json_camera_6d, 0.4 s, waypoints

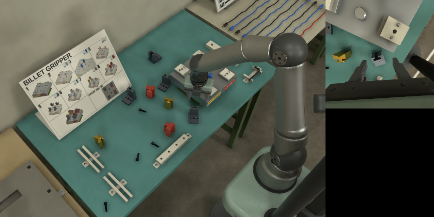R 148 -46 1401, 6 51 86, 97 18 -17, 62. Base. Camera 1251, 0 -57 -82
{"arm": {"position": [0.148, -0.046, 1.401], "rotation": [0.244, -0.838, 0.487, 0.968, 0.182, -0.173], "gripper": 0.062}, "base": [0.000, 0.000, 0.000]}

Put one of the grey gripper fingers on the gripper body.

{"arm": {"position": [0.138, -0.017, 1.428], "rotation": [0.027, -0.827, 0.562, 1.000, 0.021, -0.018], "gripper": 0.062}, "base": [0.000, 0.000, 0.000]}
